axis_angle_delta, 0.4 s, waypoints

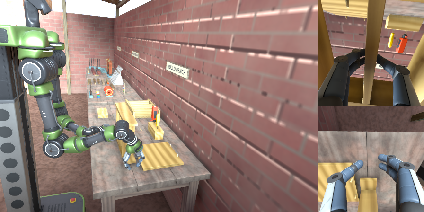R 504 -336 86, -1 3 -100, -99 -11 0, 34, tips 0 -26 145, 12 25 147, -12 25 147. L 509 -8 142, 100 -6 -3, 6 100 0, 11, tips 0 14 144, 12 -14 146, -12 -14 146. Base. Camera 278 -1248 745, 34 89 -31, 94 -33 8

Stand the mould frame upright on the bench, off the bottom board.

right position: -0.1 0.0 0.0; gripper: 3.4; thumb: 0.0 0.0 0.0; index: 0.0 0.0 0.0; middle: 0.0 0.0 0.0
left position: 0.0 0.0 -0.6; rotation: 0.10 -0.13 0.99 0.4; gripper: 0.0; thumb: 0.0 -3.1 -1.7; index: 0.0 2.6 -1.3; middle: 0.0 2.5 -1.2
base: 0.0 0.0 0.0
